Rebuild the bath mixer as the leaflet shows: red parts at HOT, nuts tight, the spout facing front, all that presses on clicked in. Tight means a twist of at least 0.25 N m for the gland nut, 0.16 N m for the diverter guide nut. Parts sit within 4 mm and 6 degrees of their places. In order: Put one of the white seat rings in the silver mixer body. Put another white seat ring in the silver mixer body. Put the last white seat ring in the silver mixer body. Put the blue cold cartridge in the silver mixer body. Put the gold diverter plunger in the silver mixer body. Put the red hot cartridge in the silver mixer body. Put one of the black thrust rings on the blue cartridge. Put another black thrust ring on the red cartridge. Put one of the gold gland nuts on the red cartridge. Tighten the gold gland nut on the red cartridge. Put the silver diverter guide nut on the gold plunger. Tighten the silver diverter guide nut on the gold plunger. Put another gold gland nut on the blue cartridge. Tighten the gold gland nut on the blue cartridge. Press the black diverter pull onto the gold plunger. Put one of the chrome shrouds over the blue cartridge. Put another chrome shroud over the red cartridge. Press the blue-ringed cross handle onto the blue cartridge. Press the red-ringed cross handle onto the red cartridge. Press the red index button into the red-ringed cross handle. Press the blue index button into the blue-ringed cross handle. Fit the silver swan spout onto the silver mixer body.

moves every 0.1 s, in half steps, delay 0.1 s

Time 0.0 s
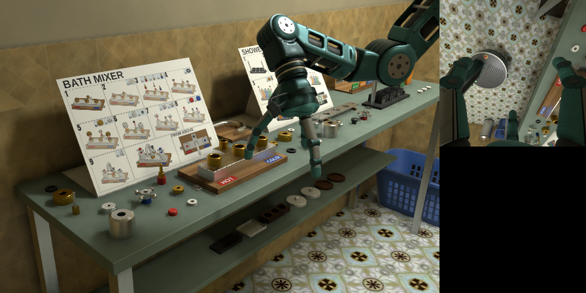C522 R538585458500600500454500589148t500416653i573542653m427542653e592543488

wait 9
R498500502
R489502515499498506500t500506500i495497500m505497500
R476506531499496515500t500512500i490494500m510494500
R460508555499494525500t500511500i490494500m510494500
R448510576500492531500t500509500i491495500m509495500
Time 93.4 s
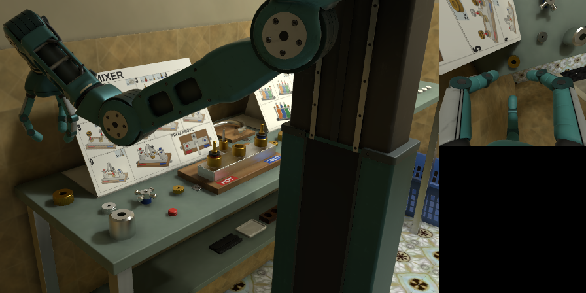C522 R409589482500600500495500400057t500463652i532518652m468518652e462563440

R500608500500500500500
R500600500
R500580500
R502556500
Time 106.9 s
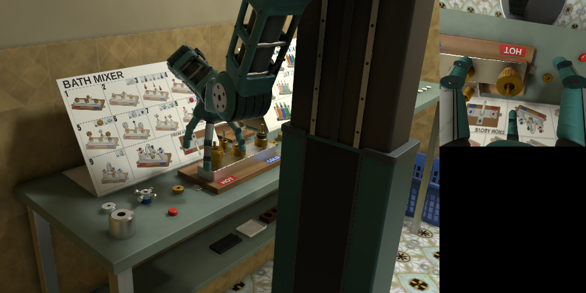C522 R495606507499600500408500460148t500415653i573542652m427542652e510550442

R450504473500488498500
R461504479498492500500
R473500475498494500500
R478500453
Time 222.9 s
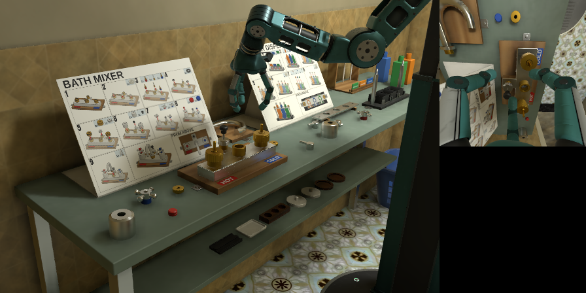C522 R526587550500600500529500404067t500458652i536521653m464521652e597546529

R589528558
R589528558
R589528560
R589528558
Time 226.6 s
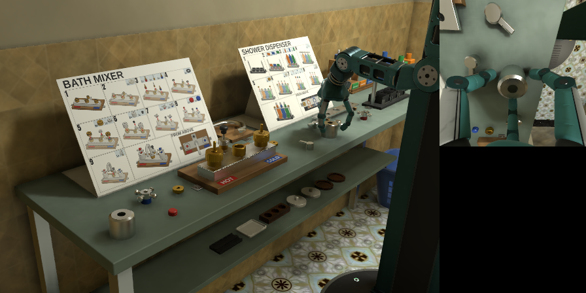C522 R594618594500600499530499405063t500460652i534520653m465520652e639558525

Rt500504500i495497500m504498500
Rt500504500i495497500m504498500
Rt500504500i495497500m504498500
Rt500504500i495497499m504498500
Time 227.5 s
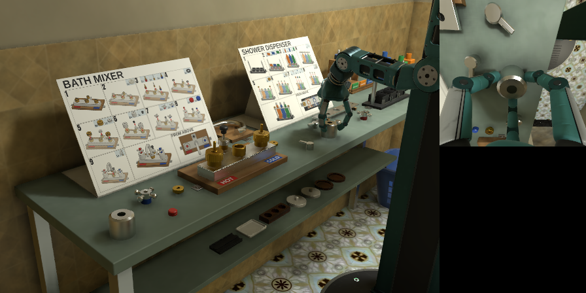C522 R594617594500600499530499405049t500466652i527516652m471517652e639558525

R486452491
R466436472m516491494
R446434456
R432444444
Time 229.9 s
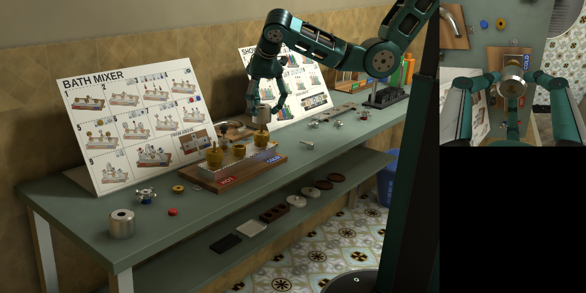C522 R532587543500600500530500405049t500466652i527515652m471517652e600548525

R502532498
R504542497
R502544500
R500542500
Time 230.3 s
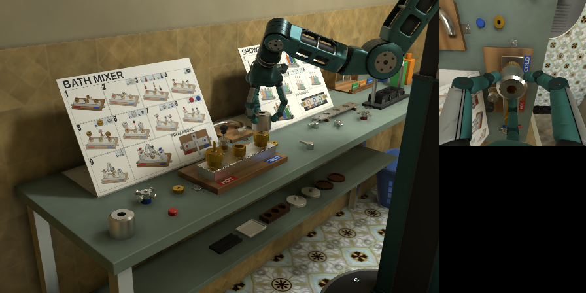C522 R532595543500600500530500405049t500466652i527515652m471517652e602549525

R500538500
R500536500
R500536500
R500528500
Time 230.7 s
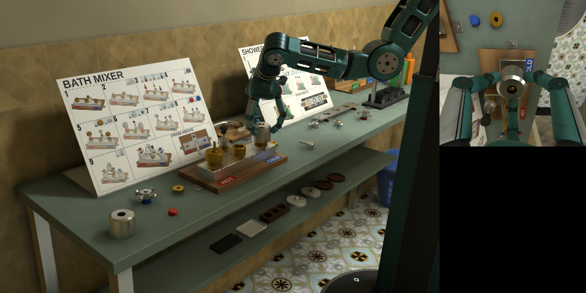C522 R532603543500600500530500405049t500466652i527515652m471517652e603549525

R502518500
R500508500
Rt500513496i485491495m515490494
R500500500i485490494m515490494
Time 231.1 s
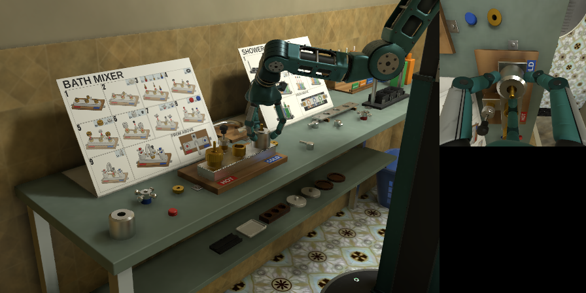C522 R532606543500600500530500405049t500466652i527516652m471517652e603550525

Rm515490494
Rt500510497i488493496m512492496
Rt500503499i496497499m504497499
R500498500t500499500i501500500m499500500
Rt500499500i501501500m499501500
R500494500t500498500i501501500m499501500
R500484500t500498500i502501500m498501500
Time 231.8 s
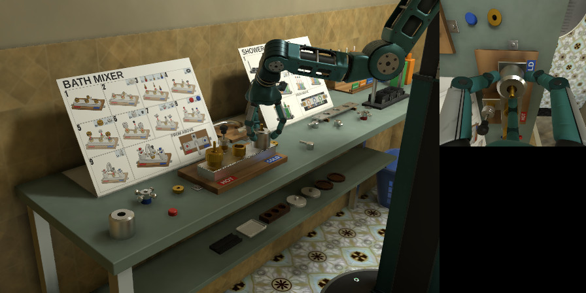C522 R532605543500600500530500405053t500464652i529517653m470518652e603550525

R500470498500498500500t500494500i506503500m495503500
R491454485500490500500t500494500i507504500m494503500
R482444471500478500500t500496500
R470450451500462500500
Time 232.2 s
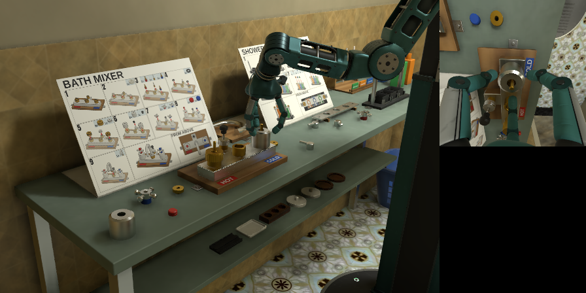C522 R531598541500600500534500406065t500458652i534520653m465520652e602549524

R458464435500450500500
R452476424500444500500
R454486426500444500500
R458490433498448500500
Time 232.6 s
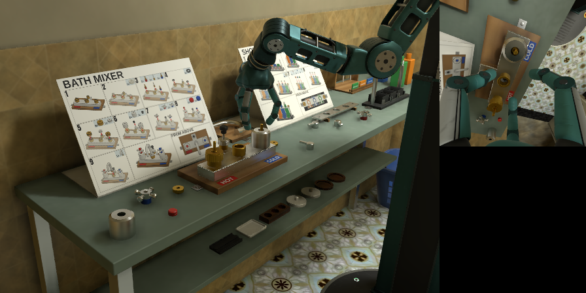C522 R522591527500600500565500424067t500458652i536521653m463521652e597546520

R464494444498456500500
R473496458498468502500
R484498473500480502500
R493500487500490500500
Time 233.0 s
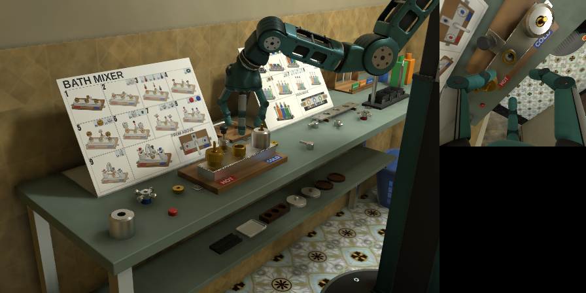C522 R516590516500600500584500446067t500458652i536521653m463521652e594544517

hold
hold
hold
hold
hold
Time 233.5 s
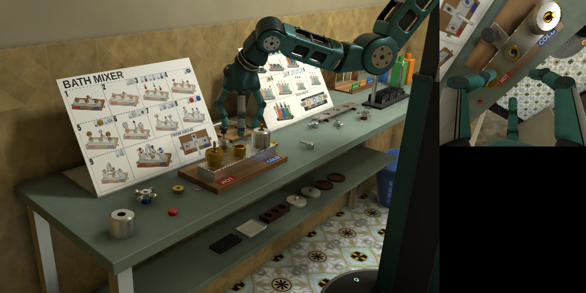C522 R515590516500600500586500448067t500458652i536521653m463521652e594544517

B507500500
B518500500
B532500500
B544500500
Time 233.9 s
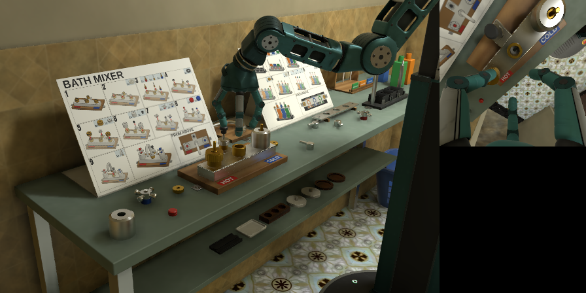C522 R511589512500600499585500448067t500458652i536521653m463521652e590544512

R492504491 B554500500
B561500500
B565500500
B566500500
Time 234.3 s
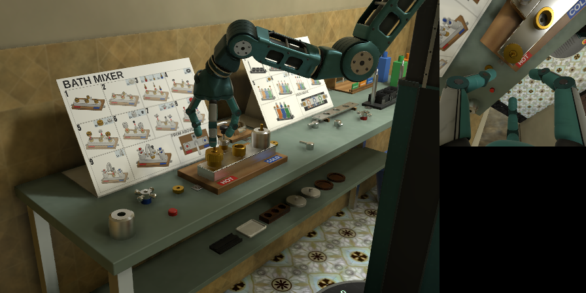C522 R493590493500600500586500448067t500458652i536521653m463521652e572544495

B564500500
B558500500
B551500499
B540500499
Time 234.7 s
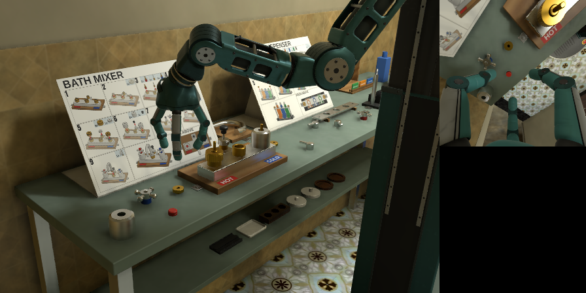C522 R475590475501600500585500448067t500458652i536521653m463521652e555544477

B528500500
B515500500
hold
hold
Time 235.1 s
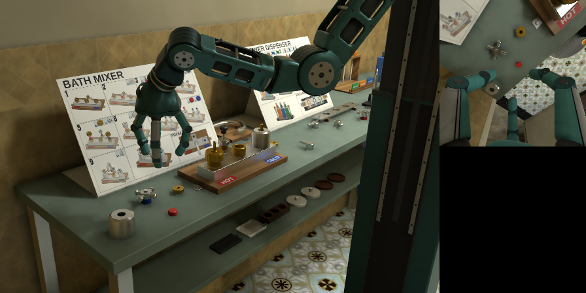C522 R470590470501600500585500448067t500458652i536521653m463521652e549544471

hold
hold
hold
hold
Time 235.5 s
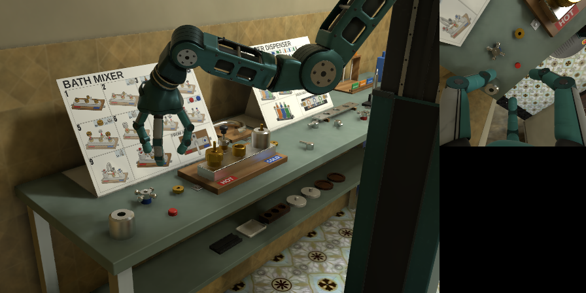C522 R471590470500600500585500448067t500458652i536521653m463521652e550544472

hold
hold
hold
R500504500
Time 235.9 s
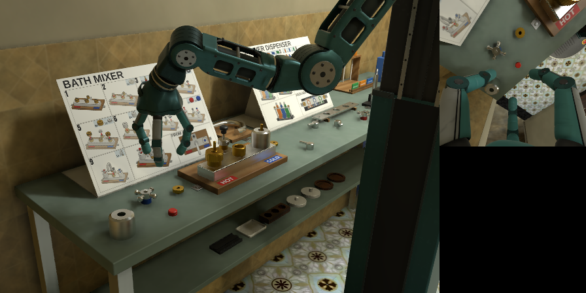C522 R471590470500600500585500448067t500458652i536521653m463521652e549544472

R500518498e500518500
R500534500e500536500
R500548500e500546500
R500554500e502546500
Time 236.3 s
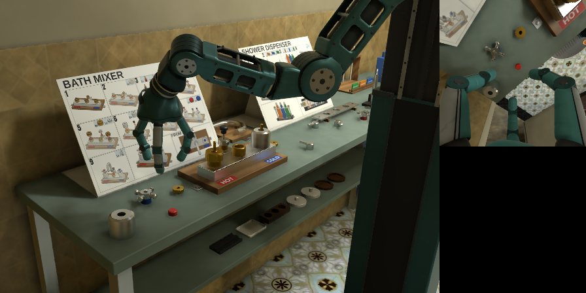C522 R470596470500600500585500448067t500458652i536521653m463521652e550550472

R500552500e502544500
R500544500e500544500
R500540500e500544500
R500544500e500544500
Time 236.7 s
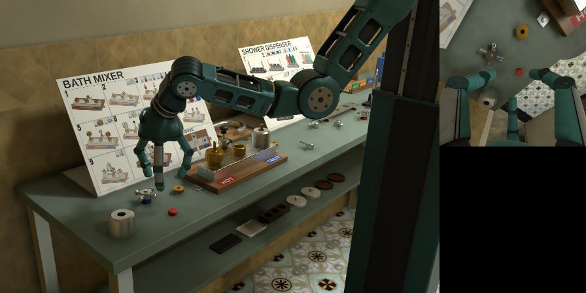C522 R470606470500600500585500448067t500458652i536521653m463521652e550559472

R500542500e500542500
R500526500e498540500
R500510500
hold
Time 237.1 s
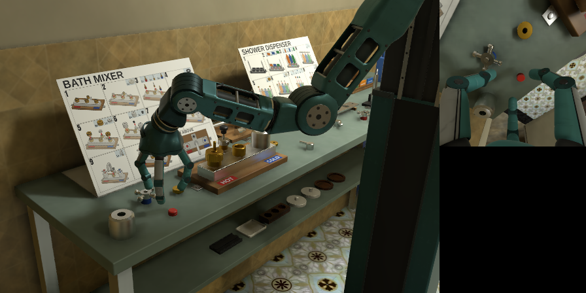C522 R471613470500600500585500448067t500458652i536521653m463521652e549567472

hold
hold
hold
R489498488500498500500
R476496472500494500500
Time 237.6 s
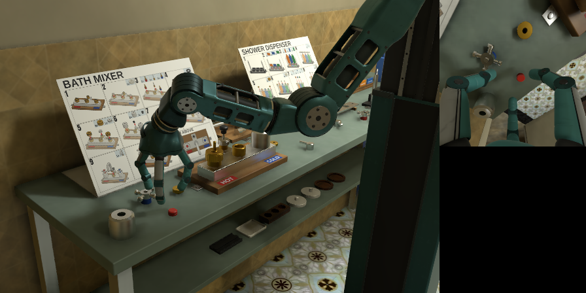C522 R470612470500600500585500448067t500458652i536521653m463521652e549566471

R458490451500490500500
R444488436500488500500
R436488427500488500500
R439492429500488500500
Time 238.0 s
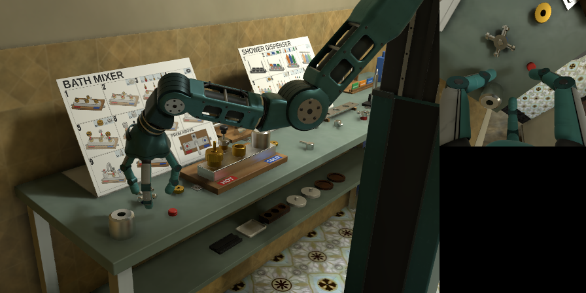C522 R461610459501600500589499454067t500458652i536521653m463521652e538557465

R450496443498488502500
R465502458498492502500
R481504477
R492504489500498502500
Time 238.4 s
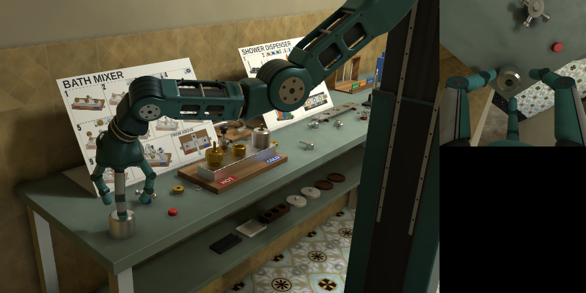C522 R451610448500600500592500461067t500458652i536521653m463521652e530547460

hold
R500502500
hold
hold
R500516500
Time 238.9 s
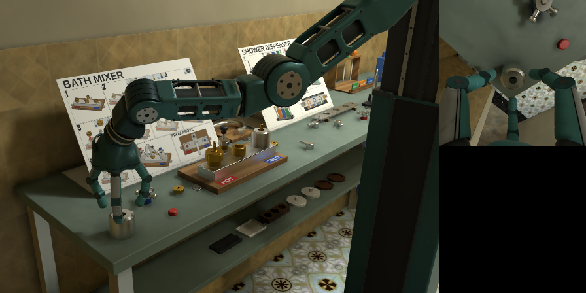C522 R451610447500600500592500461067t500458652i536521653m463521652e530547459

R500532500
R500536500
R500528500498500500500
R500516500
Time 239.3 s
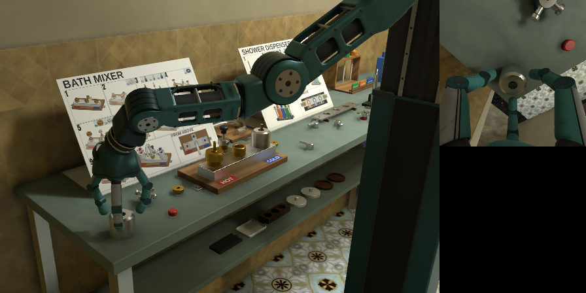C522 R451616447500600500592500461067t500458652i536521653m463521652e529545459

hold
hold
Rt500502500i497498500m502499500
Rt500505500i495497500m504498500
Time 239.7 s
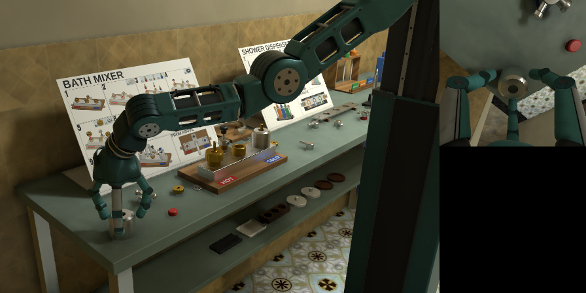C522 R451618448500600499592500461067t500458652i536521653m464521652e529545459

hold
Rt500505500i495497500m504497500
Rt500505500i495497500m504497500
Rt500505500i495497500m504497500
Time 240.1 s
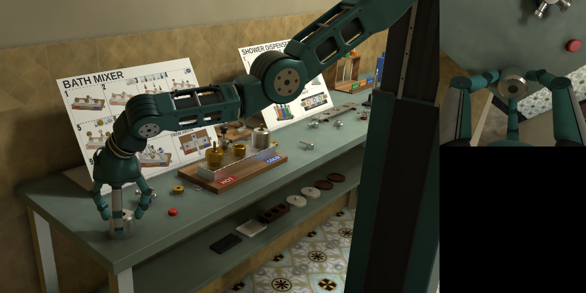C522 R451618448500600499592500461054t500465652i530517653m468518652e529545459

Rt500505500i495497500m504497500
Rt500502499i496498498m503498499
Rt500507498i490494496m509495497
Rt500512496i484491493m515491494
R500496500t500514496i483490493m517490494
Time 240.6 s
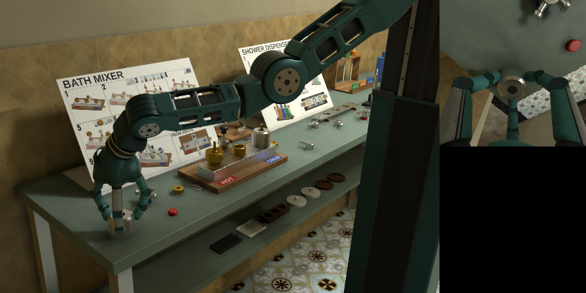C522 R451618447500600499592500461050t500466652i528516652m470517652e529545459

R500482500
R503464504
R514444520500502500500
R531432541502506498500
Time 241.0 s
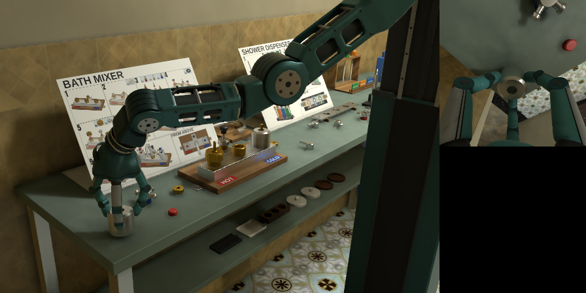C522 R451612448500600499592500461049t500467652i527516652m471517652e532549461

R547436560500508498500
R557446572500508500500
R563458579500508500500
R564464583502510498500
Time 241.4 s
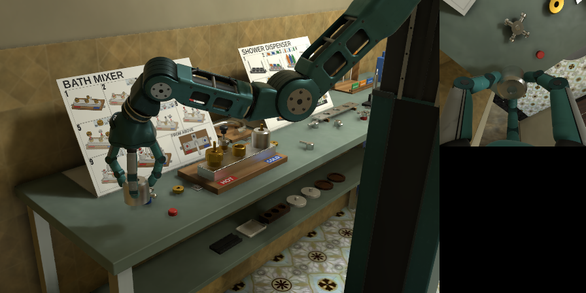C522 R461600461499600499590501456049t500467652i527516652m471517652e541560468

R564468583502510498500
R564468583500510498500
R564468585500510498500
R564468585502512498500
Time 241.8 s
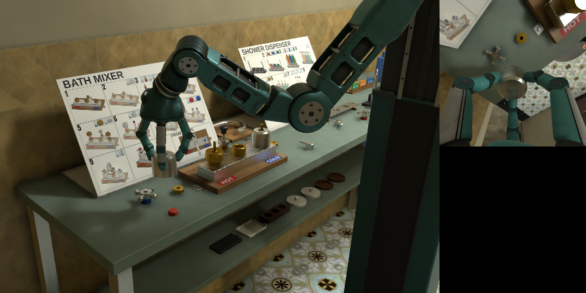C522 R474593478499600499587500450049t500467652i527516652m471517652e549567476

R564468585502512498500
R564470583502510498500
R564474583500510500500
R561480580500510500500
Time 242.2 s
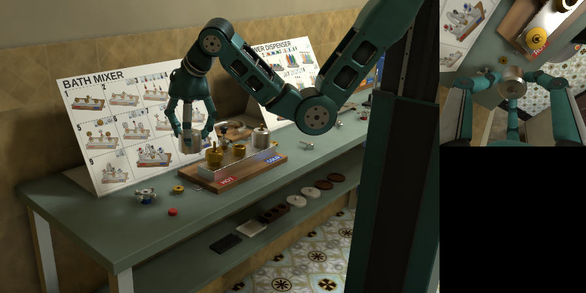C522 R488586495500600499583500444049t500467652i527516652m471517652e555570483

R553492569500508498500
R539506551502506498500
R522514530
R509514513
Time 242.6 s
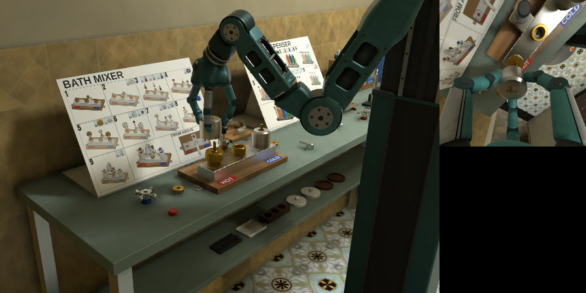C522 R498586508500600499579500439049t500467652i527516652m471517652e560572487

R502508502
hold
R500500500
hold
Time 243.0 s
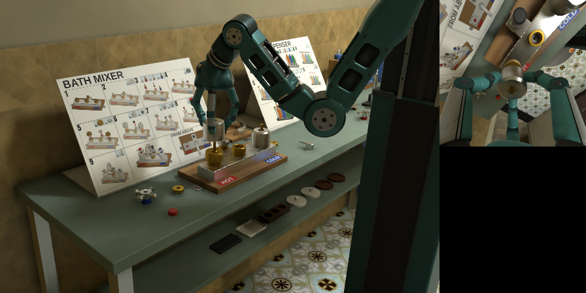C522 R499587509500600500579500439049t500467652i527516652m471517652e561573487

hold
R500516502498502500500
R502532502498502502500
R504542501498500502500
R502544500
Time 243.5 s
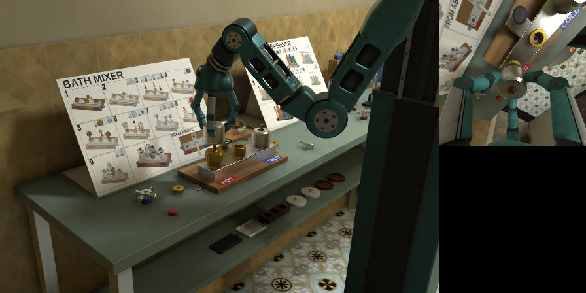C522 R499592509499600499579500439049t500467652i527516652m471517652e565574487

R500544500
R500540500
R500538500
R500534500
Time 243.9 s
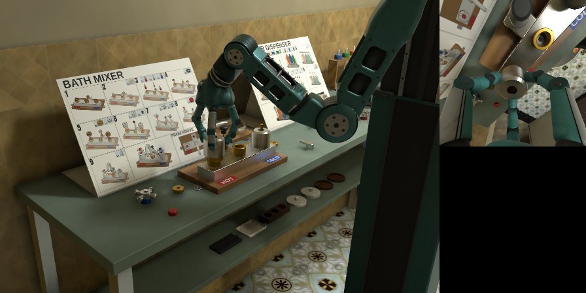C522 R499600509499600499579500439049t500467652i527516652m471517652e569576486

R502528500
R502518500
hold
R500502500
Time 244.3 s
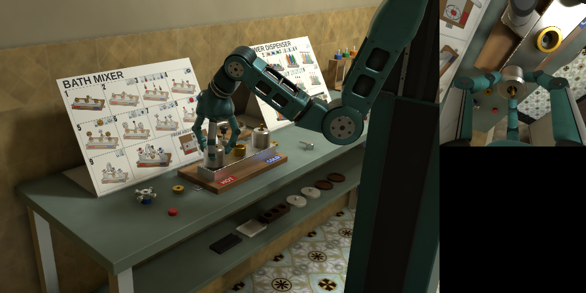C522 R499605509499600499579500439049t500467652i527516652m471517652e571577485

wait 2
Rt500510497i488493496m512492496
R500498500t500503499i496498499m504497499
Rt500499500i501500500m499500500
R500494500t500499500
R500482498t500498500i501501500m499501500
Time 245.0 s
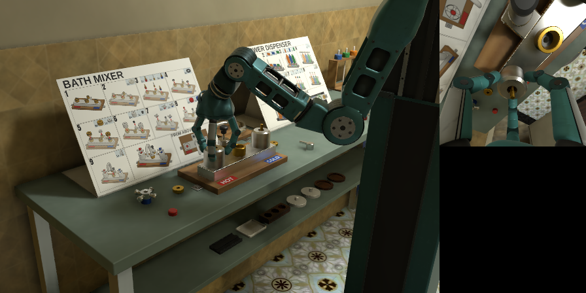C522 R499605509499600499579500439052t500465652i529517652m469518652e571577485

R500468498t500498500i502501500m498501500
R495446497t500494500i506504500m495503500
R488434490t500495500
R470450471m497501500
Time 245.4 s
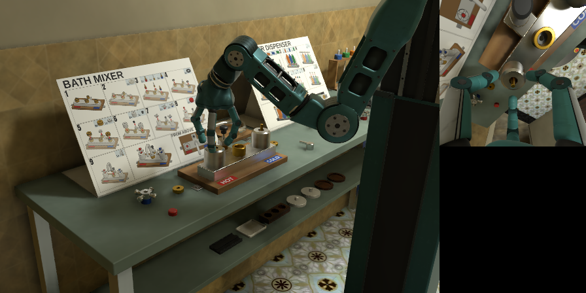C522 R498595508498600499579501439062t500460653i533519653m465520653e566575486

R450480453
R431510442
R423528440502502498500
R421536442
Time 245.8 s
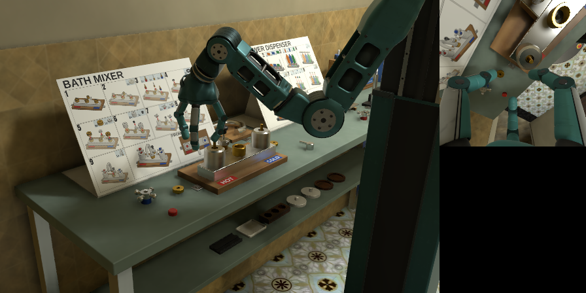C522 R485595498500600499579500438065t500459652i535520653m465520653e556571482

R420538447
R421540451
R419540451
R422542455
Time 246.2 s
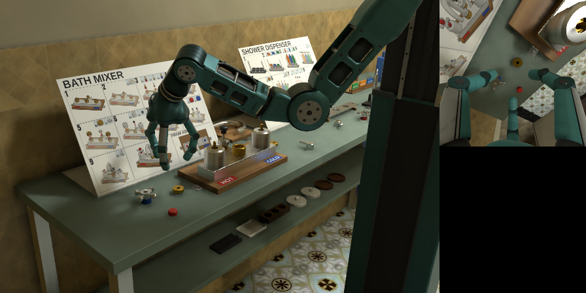C522 R468603487501600500579499438065t500459652i535520653m465520653e545564478

R427544460
R445542470
R466536482
R484526493
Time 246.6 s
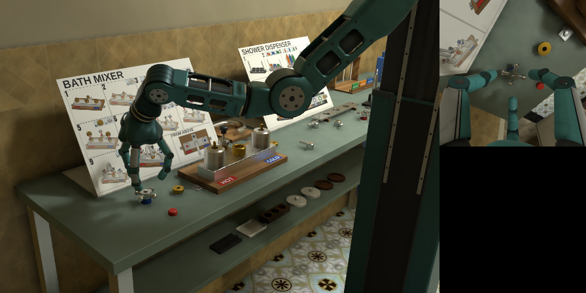C522 R456612480501600500579499438065t500459652i535520653m465520653e536556474

R493514497
hold
hold
hold
R500514500t500501500i498499500m502499500
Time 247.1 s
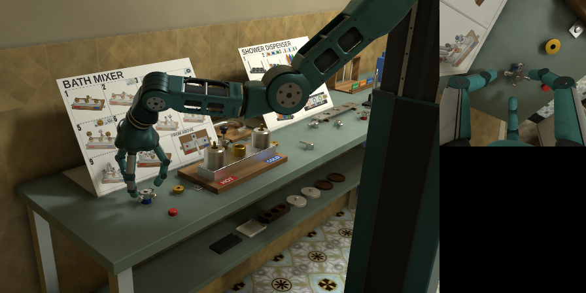C522 R455614480500600500579500438065t500459652i535520653m465520653e535556474

R500528500502500500500t500509498i488493497m512493497
R500532500t500502500i498499500m502499500
R500526500t500508498i490494497m510494497
R500516500t500498501i504502501m496502501
